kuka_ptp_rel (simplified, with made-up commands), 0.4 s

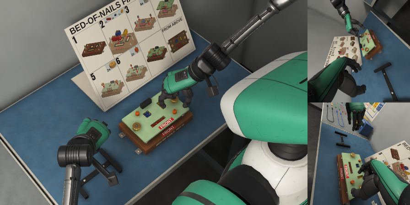R joints -38 139 22 130 53 -14 63, 408 -115 97, 2 3 -100, 71 70 4, 32, tips 15 14 124, 15 79 125, 6 43 74, -10 40 66, -21 39 59. L joints 50 70 -50 123 82 -49 -42, 462 164 140, 44 1 -90, -17 98 -7, 46, tips 15 -17 124, 24 -78 126, 6 -78 126, -10 -40 66, -22 -39 60. Torso joints 312. Camera -102 498 1156, 42 -43 -80, -73 -68 -1

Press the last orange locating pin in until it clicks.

R: PTP_REL {A1 12.57, A2 6.18, A3 -9.68, A4 0.44, A5 6.98, A6 10.26, A7 -10.35}
L: PTP_REL {A1 -0.05, A2 -0.21, A3 -0.14, A4 -0.12, A5 -0.25, A6 0.00, A7 0.06}
SET_torso({t1 1.1})
